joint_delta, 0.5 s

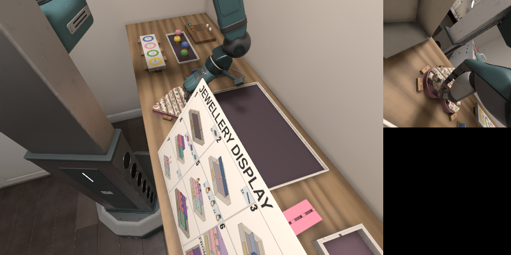R joints 84 69 90 61 162, 92 -370 922, 18 9 -98, -34 94 3, 10, tips 15 29 125, 15 64 126, 7 45 62. Torso joints 874. Base. Camera -390 -394 1396, 60 5 -80, 4 -100 -2

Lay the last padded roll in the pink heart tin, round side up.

R498526480494509490t501510497i502490497m500500500 B500500500
